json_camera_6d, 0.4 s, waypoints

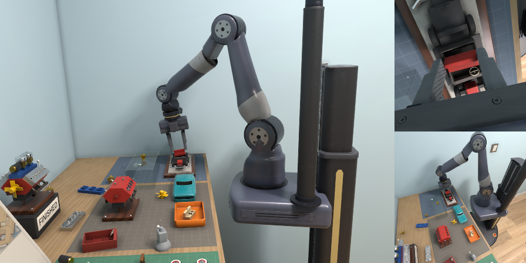R -75 65 1305, 18 96 23, 98 -18 -2, 43. Base. Camera 426, -3 -97 -22
{"arm": {"position": [-0.075, 0.065, 1.305], "rotation": [-0.025, -0.227, 0.974, 0.983, -0.182, -0.017], "gripper": 0.043}, "base": [0.000, 0.000, 0.000]}

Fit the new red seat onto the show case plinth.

{"arm": {"position": [-0.071, 0.074, 1.308], "rotation": [-0.025, -0.231, 0.973, 0.999, -0.043, 0.016], "gripper": 0.037}, "base": [0.000, 0.000, 0.000]}
